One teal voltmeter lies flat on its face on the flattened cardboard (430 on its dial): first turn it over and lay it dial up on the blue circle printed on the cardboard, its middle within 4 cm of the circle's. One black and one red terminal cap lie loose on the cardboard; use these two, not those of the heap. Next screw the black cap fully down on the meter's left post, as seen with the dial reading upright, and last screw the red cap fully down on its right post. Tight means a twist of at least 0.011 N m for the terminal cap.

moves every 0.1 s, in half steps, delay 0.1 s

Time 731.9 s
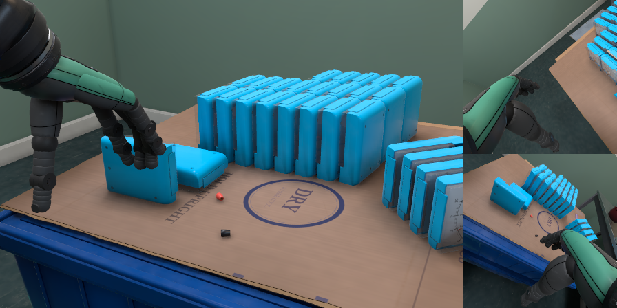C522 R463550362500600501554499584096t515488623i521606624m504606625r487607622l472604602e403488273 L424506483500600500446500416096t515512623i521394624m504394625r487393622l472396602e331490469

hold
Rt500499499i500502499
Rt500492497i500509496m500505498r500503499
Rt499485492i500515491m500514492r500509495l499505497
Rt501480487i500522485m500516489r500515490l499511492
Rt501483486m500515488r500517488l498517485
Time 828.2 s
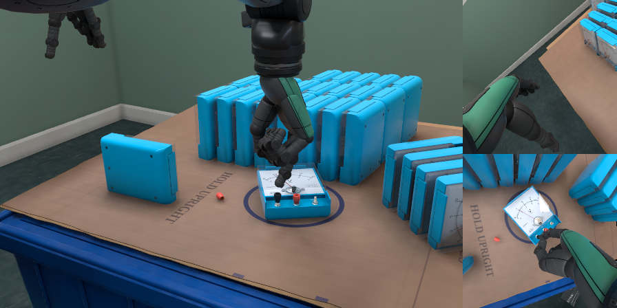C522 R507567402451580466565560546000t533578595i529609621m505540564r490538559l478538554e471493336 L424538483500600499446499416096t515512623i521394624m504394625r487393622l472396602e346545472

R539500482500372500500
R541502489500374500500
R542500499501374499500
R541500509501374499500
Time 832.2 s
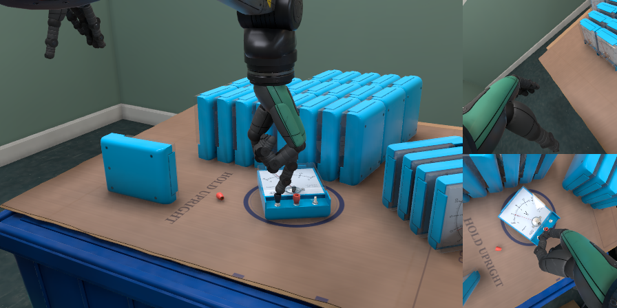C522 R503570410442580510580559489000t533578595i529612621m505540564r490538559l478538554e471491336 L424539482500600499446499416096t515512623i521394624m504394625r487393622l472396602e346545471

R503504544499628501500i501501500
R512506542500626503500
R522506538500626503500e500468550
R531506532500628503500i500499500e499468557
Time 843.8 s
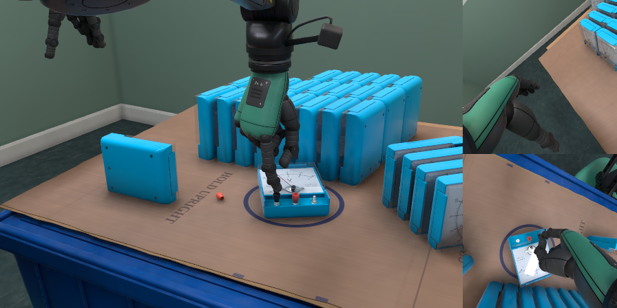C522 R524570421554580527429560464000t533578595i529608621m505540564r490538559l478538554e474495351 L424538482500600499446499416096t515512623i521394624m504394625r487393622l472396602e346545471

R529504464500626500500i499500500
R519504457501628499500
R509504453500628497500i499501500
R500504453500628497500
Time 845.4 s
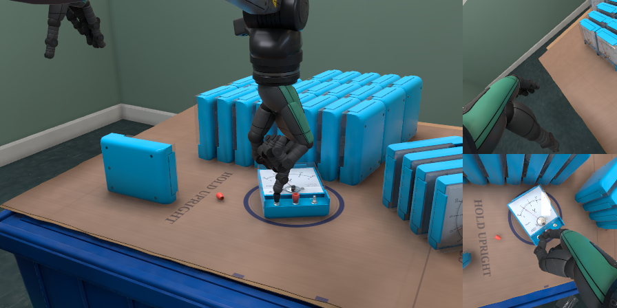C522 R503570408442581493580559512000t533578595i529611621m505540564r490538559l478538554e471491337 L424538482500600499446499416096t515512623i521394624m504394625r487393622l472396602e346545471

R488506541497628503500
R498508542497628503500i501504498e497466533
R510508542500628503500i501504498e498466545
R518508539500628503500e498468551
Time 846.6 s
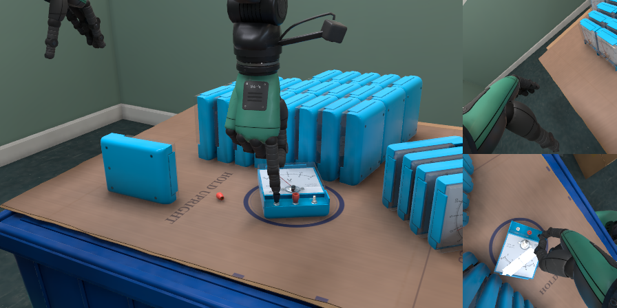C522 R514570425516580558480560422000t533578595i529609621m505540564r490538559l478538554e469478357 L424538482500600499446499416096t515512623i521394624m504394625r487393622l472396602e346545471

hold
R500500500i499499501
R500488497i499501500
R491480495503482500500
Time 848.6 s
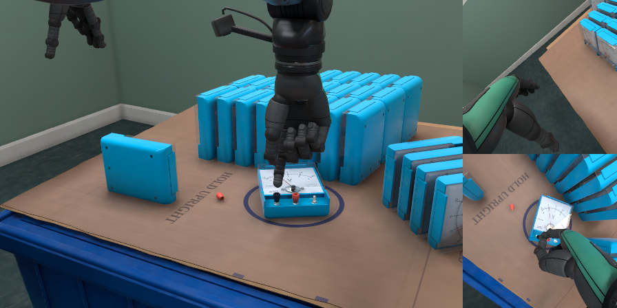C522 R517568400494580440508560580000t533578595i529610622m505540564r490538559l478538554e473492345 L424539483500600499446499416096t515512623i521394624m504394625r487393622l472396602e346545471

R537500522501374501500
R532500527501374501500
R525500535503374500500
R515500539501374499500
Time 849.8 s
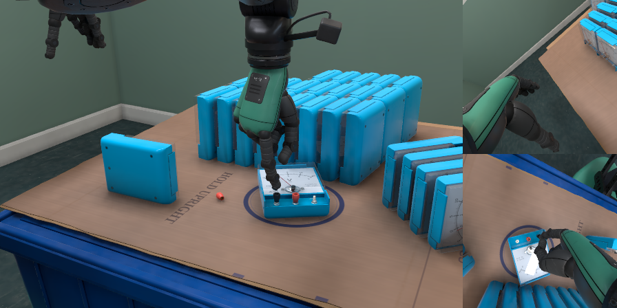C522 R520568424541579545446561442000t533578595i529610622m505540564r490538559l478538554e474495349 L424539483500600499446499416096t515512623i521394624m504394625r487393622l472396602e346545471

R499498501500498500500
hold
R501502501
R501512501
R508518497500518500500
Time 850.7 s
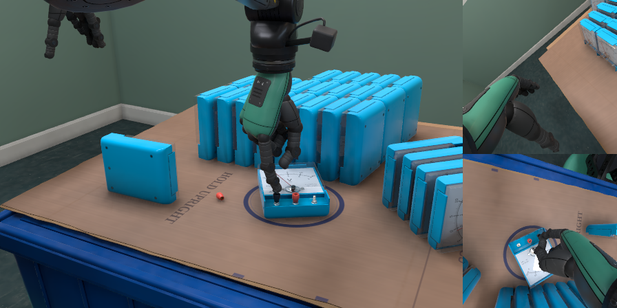C522 R525570420557580520424560474000t533578595i529608622m505540564r490538559l478538554e474494353 L424539483500600499446499416096t515512623i521394624m504394625r487393622l472396602e346545471

R513504454500628497500
R503504453500628497500
R493504452500628497500i500504499
R485504455499628499500i500504498
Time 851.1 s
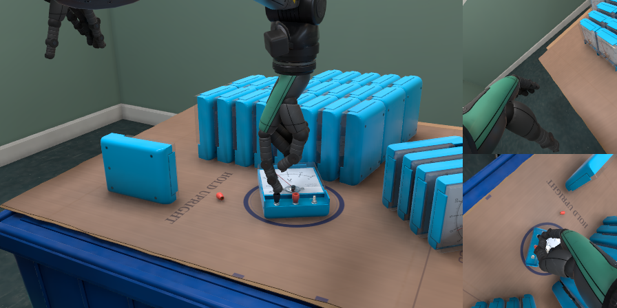C522 R526570408547580463437560550000t533578595i528608622m505540564r490538559l478538554e474494352 L424539483500600499446499416096t515512623i521394624m504394625r487393622l472396602e346545471

R474504461499628499500i501504498
R465504467499628499500i501504498
R460504476499628499500i501503499e491492461
R457504484499628499500e491488466
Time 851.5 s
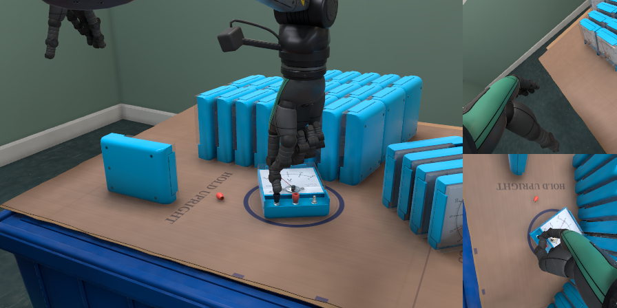C522 R518570400500581441500559581000t533578595i529610621m505540564r490538559l478538554e473493345 L424539483500600499446499416096t515512623i521394624m504394625r487393622l472396602e346545471

R455504495497628500500e489492465
R453504505497628500500
R455504515496628502500
R460504522496626502500i500502500
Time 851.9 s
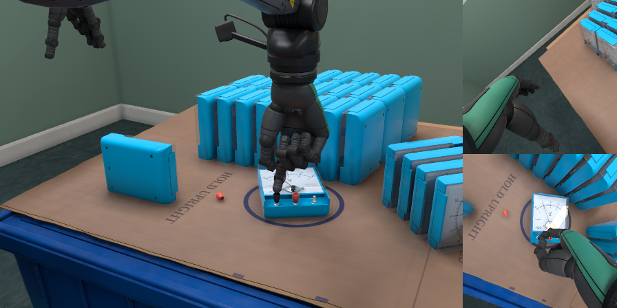C522 R509570402458581459557558558000t533578595i529610621m505540564r490538559l478538554e471492338 L424539483500600499446499416096t515512623i521394624m504394625r487393622l472396602e346545472

R467504532496626502500
R475504537499628501500
R484504543499628501500
R494504544499626501500e497466530
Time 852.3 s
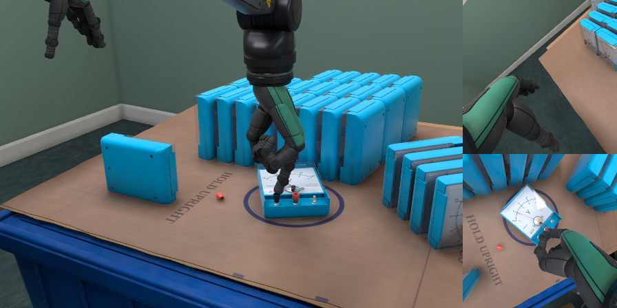C522 R502570410441581508580559492000t533578595i529612621m505540564r490538559l478538554e470489338 L424538482500600499446499416096t515512623i521394624m504394625r487393622l472396602e346545472

R505504544497626503500e497462541
R514504541500628503500e498466548
R524506536500628503500e497470552
R531506532501628501500i499499500
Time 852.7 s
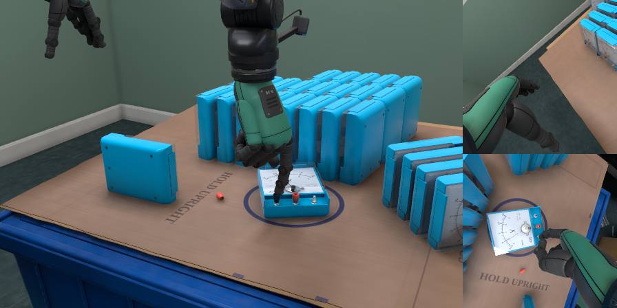C522 R506570422475580554536560428000t533578595i530613621m505540564r490538559l478538554e469481347 L424538482500600499446499416096t515512623i521394624m504394625r487393622l472396602e346545471

R537506525501626501500i499498500
R534506516503608503500i499497501
R520504508503564503500i498496502
Ri498496502
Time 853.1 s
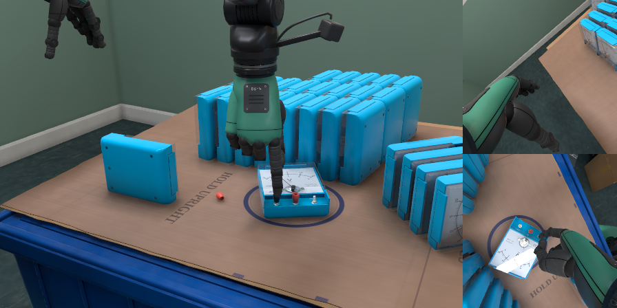C522 R514570425514580558483560422000t533578595i530612620m505540564r490538559l478538554e469478357 L424539483500600499446499416096t515512623i521394624m504394625r487393622l472396602e346545471

R501504501i498497501
Ri498497501
R500498500i498497501
R499486499
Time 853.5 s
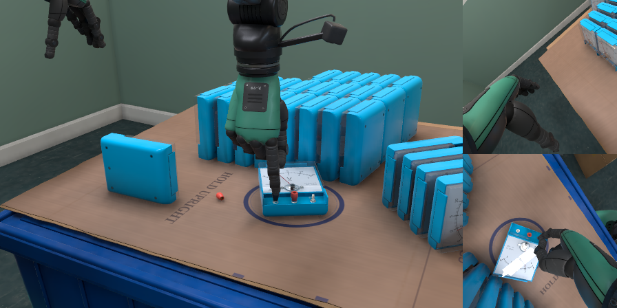C522 R514570425516580558479560423000t533578595i528609622m505540564r490538559l478538554e469478357 L424539483500600499446499416096t515512623i521394624m504394625r487393622l472396602e346545471

R493478496503482500500
R477480489501436501500i500501500
R466488484501394501500i501502499e502512449
R464492477500376500500
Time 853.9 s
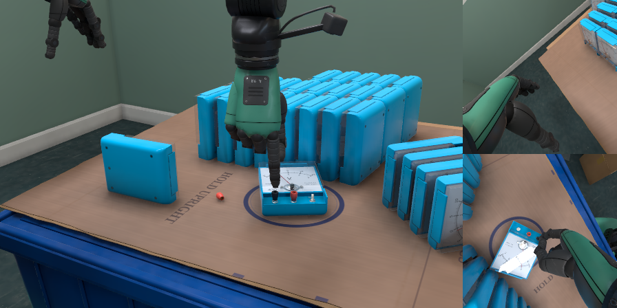C522 R511567424499580560502560420000t533578595i528608622m505540564r490538559l478538554e469479349 L424538483500600499446499416096t515512623i521394624m504394625r487393622l472396602e346545471

R470494471500374500500
R475496465500374500500
R482496461500374500500
R492496456500374500500
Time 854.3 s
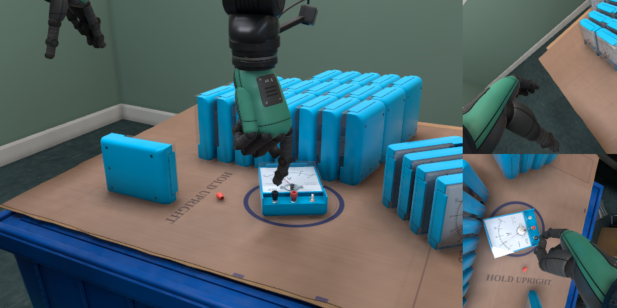C522 R503566417453580537564560452000t533578595i528609621m505540564r490538559l478538554e470485339 L424539483500600499446499416096t515512623i521394624m504394625r487393622l472396602e346545471

R503496456500374500500
R513498460500374500500
R522498463499374501500
R529496467499374501500
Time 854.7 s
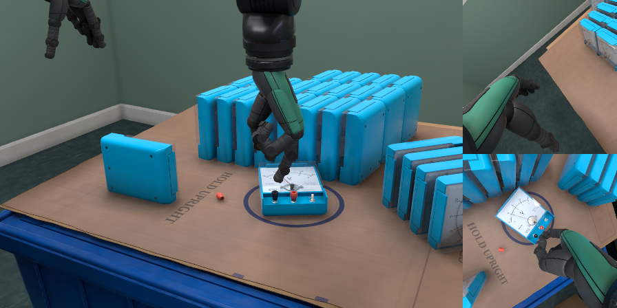C522 R504566406442580487578560519000t533578595i528609621m505540564r490538559l478538554e471491337 L424538483500600499446499416096t515512623i521394624m504394625r487393622l472396602e346545471

R535494475500374500500
R539496485501374499500
R542496493501374501500
R542496502501372501500
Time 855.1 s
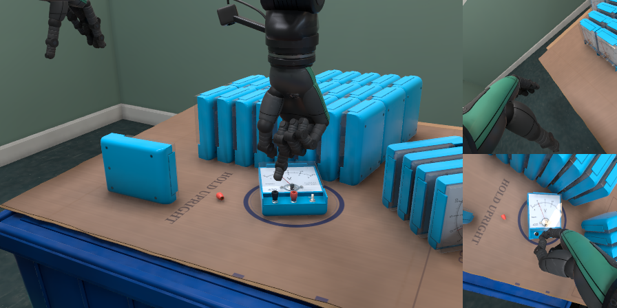C522 R514565400480580443526560576000t533578595i528609621m505540564r490538559l478538554e472491343 L424538483500600499446499416096t515512623i521394624m504394625r487393622l472396602e346545471

R541496512500372500500
R537496522501374499500
R530496529500374500500
R524496536501374501500
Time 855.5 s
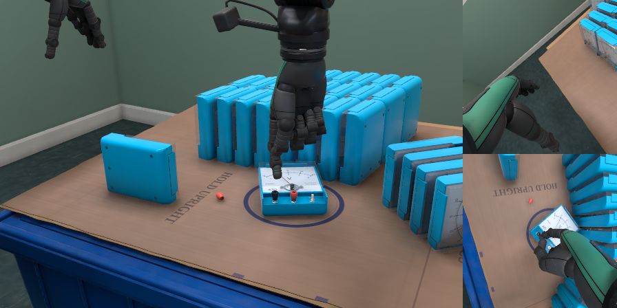C522 R523564404527580446465560572000t533578595i528609621m505540564r490538559l478538554e473491350 L424539483500600499446499416096t515512623i521394624m504394625r487393622l472396602e346545471

R515496539501374501500
R507496542501374501500
R497496541500374500500
R487496540500374500500
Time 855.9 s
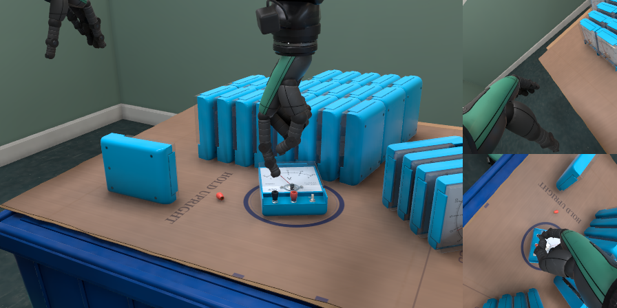C522 R526563415560580494421560509000t533578595i528609621m505540564r490538559l478538554e474492352 L424539483500600499446499416096t515512623i521394624m504394625r487393622l472396602e346545471

R480496536500374500500
R473496532500374500500
R472496523501392501500
R482498513501438501500
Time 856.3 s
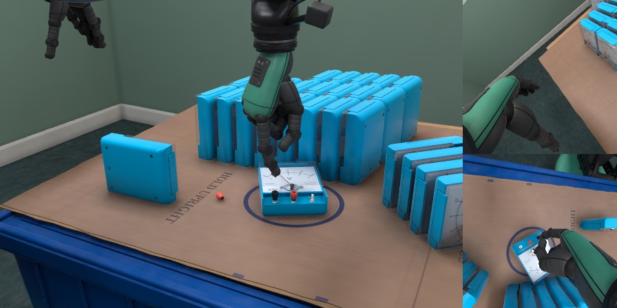C522 R522563423548580537437561451000t533578595i528609621m505540564r490538559l478538554e474493348 L424539483500600499446499416096t515512623i521394624m504394625r487393622l472396602e346545471

hold
hold
hold
hold
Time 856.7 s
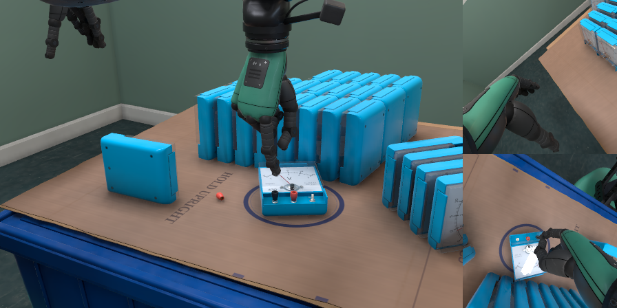C522 R520563424540580545446561441000t533578595i528609621m505540564r490538559l478538554e474493348 L424539483500600499446499416096t515512623i521394624m504394625r487393622l472396602e346545471

hold
hold
R500500497
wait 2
R500498500
hold
R497510506
R495524511
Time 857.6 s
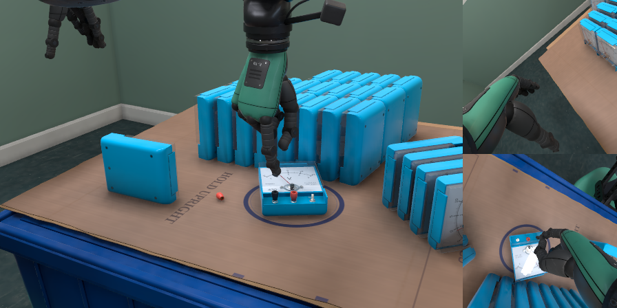C522 R520563424541580545446561441000t533578595i528609621m505540564r490538559l478538554e474493348 L424539483500600499446499416096t515512623i521394624m504394625r487393622l472396602e346545471

R496530510
R499526504
R500518500
R500512500
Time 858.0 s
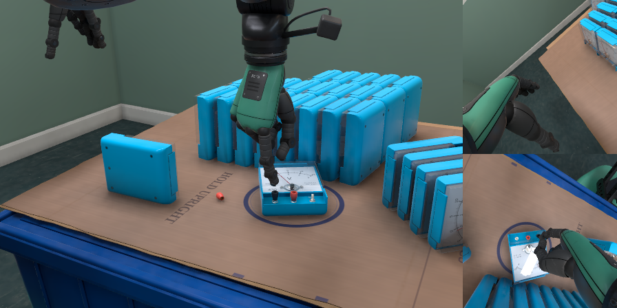C522 R519569425541580545446560441000t533578595i528609621m505540564r490538559l478538554e474494350 L424539483500600499446499416096t515512623i521394624m504394625r487393622l472396602e346545471

R501508501
R503508503500502500500
R513506493500540500500
R526506481500588500500
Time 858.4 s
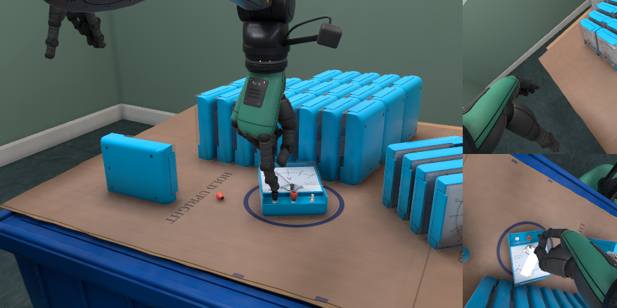C522 R521570425545580541441560447000t533578595i528609621m505540564r490538559l478538554e474494352 L424538482500600499446499416096t515512623i521394624m504394625r487393622l472396602e346545471

R532506469500618500500
R527506463501626499500i501502500
R519504457500628497500
R510504452500628497500
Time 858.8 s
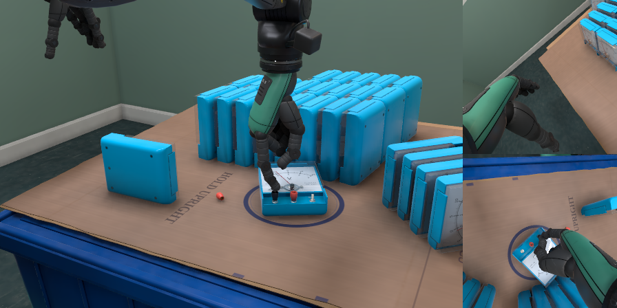C522 R526570418560580500420560501000t533578595i529607622m505540564r490538559l478538554e474494355 L424539483500600499446499416096t515512623i521394624m504394625r487393622l472396602e346545471

R499506452500628497500i500503499
R487506452500628497500i500504499
R478506457499626499500i500504498
R471506461499626499500i501505498
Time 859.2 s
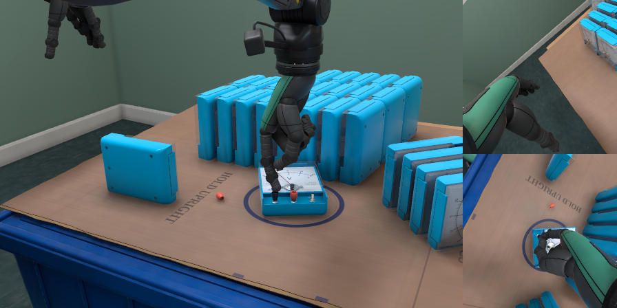C522 R524570407537581454450559563000t533578595i528608623m505540564r490538559l478538554e474493351 L424539483500600499446499416096t515512623i521394624m504394625r487393622l472396602e346545471

R464506471497628497500e494488472
R457506478496628499500i502505498
R453506488497628500500
R453506497497628500500
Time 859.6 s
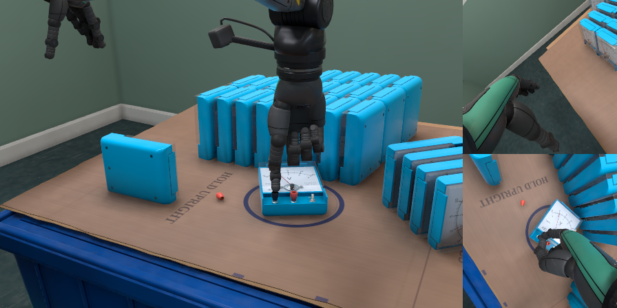C522 R515570401487581443518559579000t533578595i528609622m505540564r490538559l478538554e473491344 L424539483500600499446499416096t515512623i521394624m504394625r487393622l472396602e346545472

R455506510496628502500
R457506519496626502500
R463506528496626502500e493478499
R471508533497628503500e492470509
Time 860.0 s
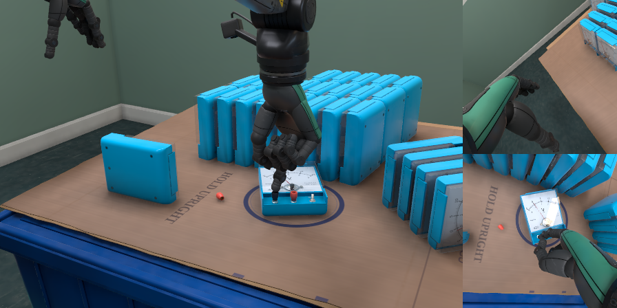C522 R505570406447581475573558537000t533578595i529611621m505540564r490538559l478538554e471489339 L424538482500600499446499416096t515512623i521394624m504394625r487393622l472396602e346545471

R480508539497628503500
R488508541497628503500
R498508542499628504500
R510508542499628504500i500502500
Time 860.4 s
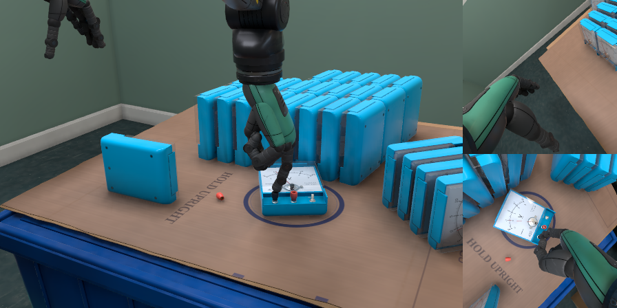C522 R502570416448581527574559467000t533578595i530611621m505540564r490538559l478538554e469482344 L424539483500600499446499416096t515512623i521394624m504394625r487393622l472396602e346545472

R519508538500626506500i499501500e496472557
R526508533500626506500
R535510525502628504500i499503499
R539510517501626501500i499502499
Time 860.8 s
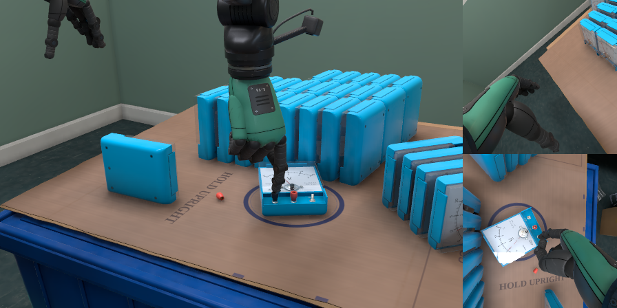C522 R508570425487580558520560422000t533578595i529611621m505540564r490538559l478538554e467476355 L424539482500600499446499416096t515512623i521394624m504394625r487393622l472396602e347545472

R527510509503588503500
R513510504503540503500
Ri499501499
hold
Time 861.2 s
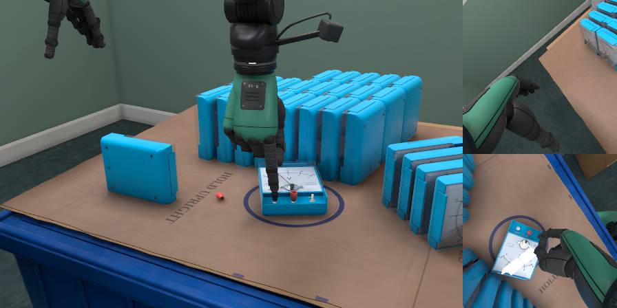C522 R514570427517580557480560422000t533578595i529610621m505540564r490538559l478538554e467475361 L424538482500600499446499416096t515512623i521394624m504394625r487393622l472396602e347545472

R500508500
R499504499i499501500
R499500499
R498494496
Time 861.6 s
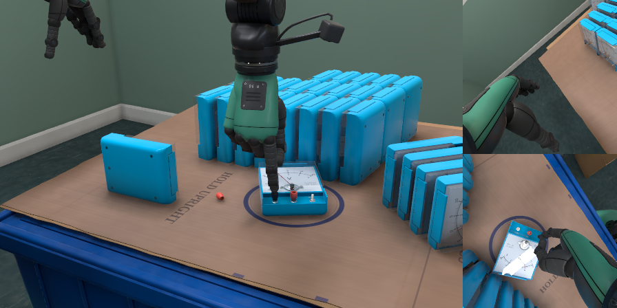C522 R514570427516580558480560422000t533578595i529609621m505540564r490538559l478538554e467475360 L424539483500600499446499416096t515512623i521394624m504394625r487393622l472396602e347545472

R498488496501498501500
R487484493501460501500e498496476
R470486491501412501500i501500500e502504455
R463492481501382501500e506514442
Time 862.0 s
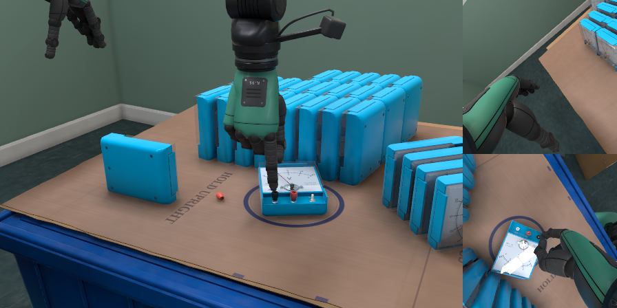C522 R510567425499580560502560420000t533578595i528610621m505540564r490538559l478538554e467475355 L424538483500600499446499416096t515512623i521394624m504394625r487393622l472396602e347545472

R464496474503376500500i501499500e507524440
R472500465500374500500e507530446
R478502462500374500500e509534453
R491500461500374500500e507534460
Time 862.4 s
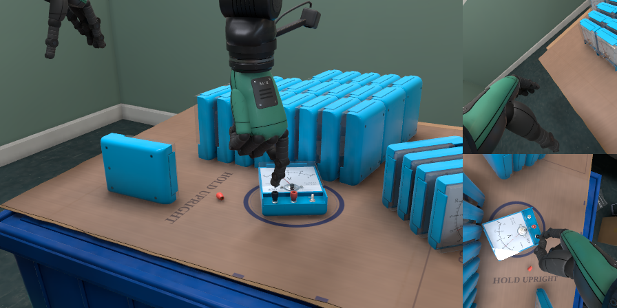C522 R503567419457580542558560445000t533578595i529609621m505540564r490538559l478538554e468481344 L424539483500600499446499416096t515512623i521394624m504394625r487393622l472396602e346545472

R497500456500374500500e508534469
R507502457500374500500e508532480
R517500461500374500500
R525500465500374500500
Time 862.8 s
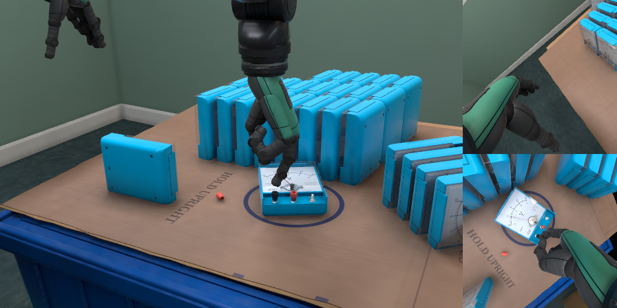C522 R503567409441580493579560510000t533578595i529609621m505540564r490538559l478538554e470487339 L424538483500600499446499416096t515512623i521394624m504394625r487393622l472396602e346545471

R532502469500374500500
R538500481500374500500
R542500488500374500500
R542500499501372501500
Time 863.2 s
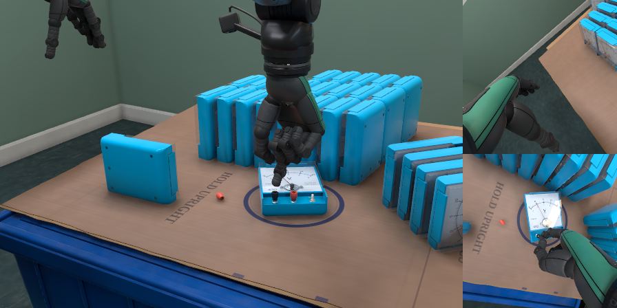C522 R512568402474580446535560572000t533578595i529609621m505540564r490538559l478538554e472490343 L424539483500600499446499416096t515512623i521394624m504394625r487393622l472396602e346545471

R543500507501372501500
R539500517500374500500
R535500525501374499500
R528502532500374500500
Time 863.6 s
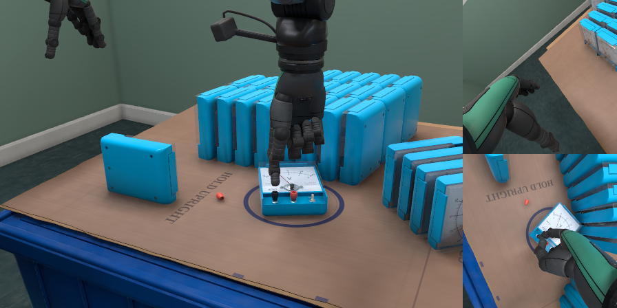C522 R522568405526580446465560572000t533578595i529609621m505540564r490538559l478538554e474492351 L424539483500600499446499416096t515512623i521394624m504394625r487393622l472396602e346545471

R521500536501374501500
R511500541501374501500
R503500544503374500500
R493500543500374500500
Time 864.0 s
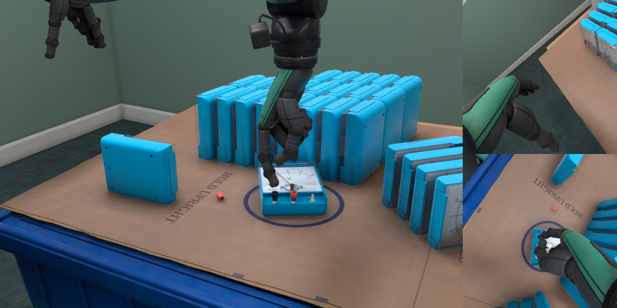C522 R526568415559580487422560518000t533578595i529609621m505540564r490538559l478538554e474493354 L424539483500600499446499416096t515512623i521394624m504394625r487393622l472396602e346545471

R484500540500374500500
R474500533500374500500
R468500528500376500500
R475498518500414500500
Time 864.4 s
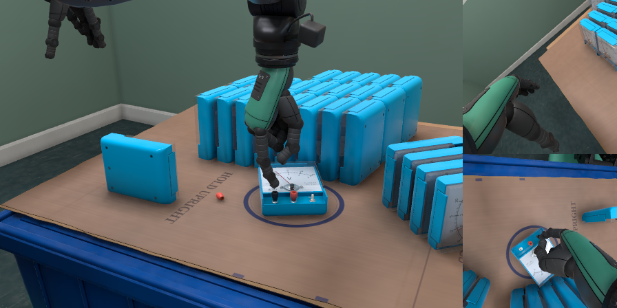C522 R522568423551580532432561458000t533578595i529609621m505540564r490538559l478538554e474494351 L424539483500600499446499416096t515512623i521394624m504394625r487393622l472396602e346545471

R489500509500462500500
R499500501
hold
hold
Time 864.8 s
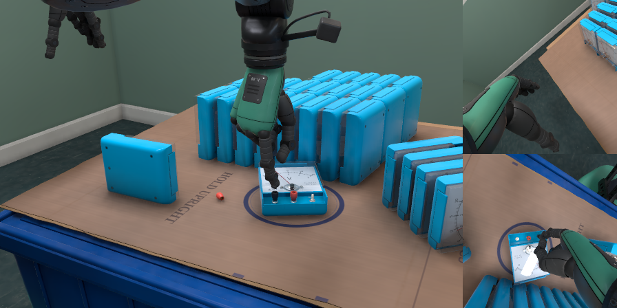C522 R519568425541579545447561441000t533578595i529609621m505540564r490538559l478538554e474494350 L424539483500600499446499416096t515512623i521394624m504394625r487393622l472396602e346545471

R500508503
R502516504500504500500
R513516495500540500500
R528506482501588501500
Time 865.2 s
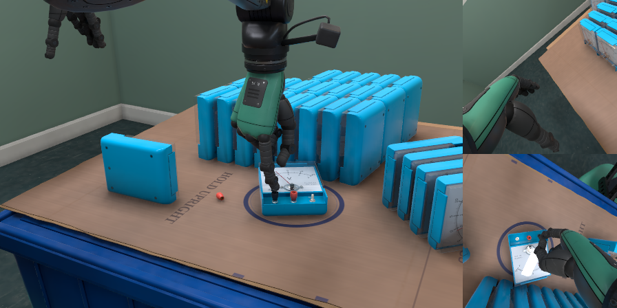C522 R521570424548580537437560452000t533578595i529609621m505540564r490538559l478538554e474494352 L424538482500600499446499416096t515512623i521394624m504394625r487393622l472396602e346545471

R532506469501618501500i500500501
R527506463500626500500i499501500
R519504457500628497500
R512504453500628497500i499503499
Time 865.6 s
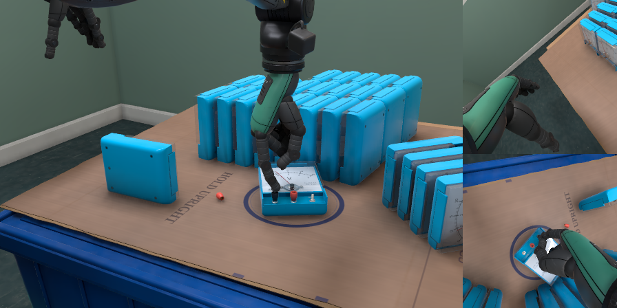C522 R526570416559580493420560509000t533578595i529608622m505540564r490538559l478538554e474494355 L424539483500600499446499416096t515512623i521394624m504394625r487393622l472396602e346545471

R499504452500628497500
R489504454500628497500i499504499
R478506460500628497500e497490477
R471506464499628499500
